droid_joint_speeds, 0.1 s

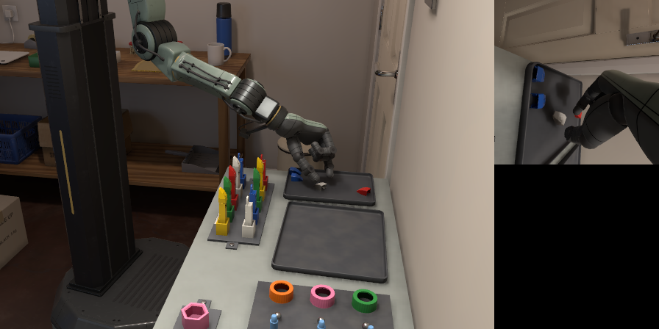R joints 20 5 76 43 -40 -113, 647 -122 46, 55 -40 -73, 58 81 0, 14, tips 19 33 149, 20 80 150, 8 52 83, -13 49 75. Torso joints 784. Base. Camera 864 -1290 617, -30 85 -42, 94 34 1

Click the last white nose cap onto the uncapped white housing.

[-0.21, 0.00, 0.22, -0.93, 0.01, 1.50, 0.88, 0.000, 0.000, 0.000, 0.000, 0.000, 0.000, 0.000, 0.000, 0.000, 0.000, 0.000, 0.000, 0.000, 0.000, 0.000, 0.00]
